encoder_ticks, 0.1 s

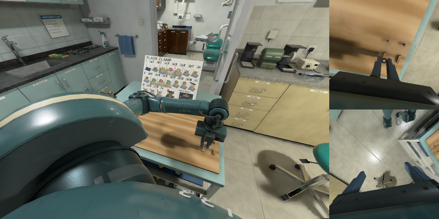R joints -20 138 36 111 -46 80 -139, 384 -244 326, 0 0 -100, 0 100 0, 110. L joints 54 43 -63 111 -114 99 90, 414 178 51, 0 -1 -100, 51 -86 1, 15. Torso joints 438. Base. Head 50 40. Camera 83 65 515, 49 59 -65, 77 -64 0
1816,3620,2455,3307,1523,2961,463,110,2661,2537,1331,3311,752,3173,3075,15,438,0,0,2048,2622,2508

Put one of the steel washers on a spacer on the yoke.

1816,3619,2454,3308,1522,2960,463,110,2757,2546,1328,3337,845,3222,3109,11,438,0,0,2048,2621,2508
